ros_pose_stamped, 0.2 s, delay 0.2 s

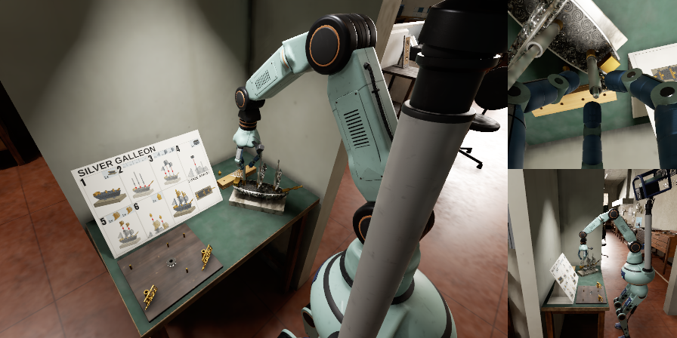R 487 -29 172, 0 5 -100, 67 74 4, 27, tips 0 -22 146, 19 11 146, -19 11 147. Base. Camera -75 465 705, 58 -56 -60, -67 -74 5
pose: {position: {x: 0.4870, y: -0.0292, z: 0.1716}, orientation: {x: -0.357, y: -0.934, z: -0.024, w: 0.007}}
gripper: {position: 0.0271}
thumb: {thumb_x: 0.0000, thumb_y: -0.0217, thumb_z: 0.1465}
index: {index_x: 0.0186, index_y: 0.0105, index_z: 0.1464}
middle: {middle_x: -0.0187, middle_y: 0.0107, middle_z: 0.1466}
base: {forward: 0.0000, left: 0.0000, turn_left: 0.000}

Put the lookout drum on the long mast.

pose: {position: {x: 0.4861, y: -0.0271, z: 0.2267}, orientation: {x: -0.357, y: -0.934, z: -0.024, w: 0.007}}
thumb: {thumb_x: 0.0000, thumb_y: -0.0222, thumb_z: 0.1465}
index: {index_x: 0.0191, index_y: 0.0109, index_z: 0.1464}
middle: {middle_x: -0.0191, middle_y: 0.0111, middle_z: 0.1466}
